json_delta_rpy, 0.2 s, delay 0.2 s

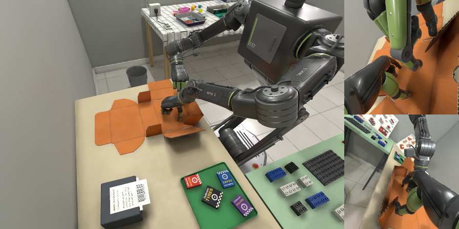R 408 -56 856, 4 31 -95, 12 94 31, 40, tips 14 9 117, 15 85 118, 6 44 74, -10 40 66, -21 39 60. L 496 7 796, 8 7 -99, -66 75 -1, 49, tips 13 -2 124, 15 -89 124, 6 -44 75, -10 -40 66, -21 -39 60. Base. Camera 683 554 1415, -23 -65 -73, -94 33 1

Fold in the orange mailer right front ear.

{"right": {"position": {"x": -7.7, "y": 5.2, "z": -7.9}, "rotation": {"roll": 0.0, "pitch": 0.0, "yaw": 0.2}, "grip": 0.41}, "left": {"position": {"x": -0.5, "y": 0.1, "z": 0.2}, "rotation": {"roll": 0.0, "pitch": 0.1, "yaw": 0.1}, "grip": 0.36}}
